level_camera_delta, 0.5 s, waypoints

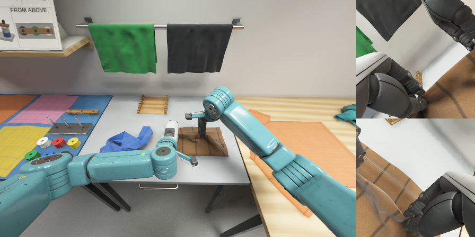R 102 463 370, 0 97 -26, 1 26 97, 0, tips 15 39 125, 22 50 126, 4 49 125. L -20 460 367, 0 87 50, -1 50 -87, 0, tips 14 -41 124, 21 -54 126, 4 -53 124. Base. Head 0 45. Camera 1290, 0 71 71, 100 0 0

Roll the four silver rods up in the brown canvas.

R500514506477500500500t502517494i499487495m500495497 L500512504497500500501t503485495i499510496m500503499 E500500
